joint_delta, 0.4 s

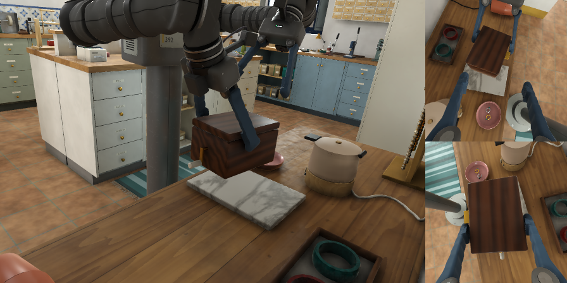R joints 80 36 -65 52 -121 119 -116, 665 -283 1001, -5 45 -89, 100 5 -3, 122. L joints 91 8 -80 69 -104 81 -42, 615 -142 1074, 8 -55 -83, -98 -19 3, 124. Camera 1058 -685 1205, -67 63 -38, 66 75 8

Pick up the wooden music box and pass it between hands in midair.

R520492454508512546386490 L531398465367497543481500
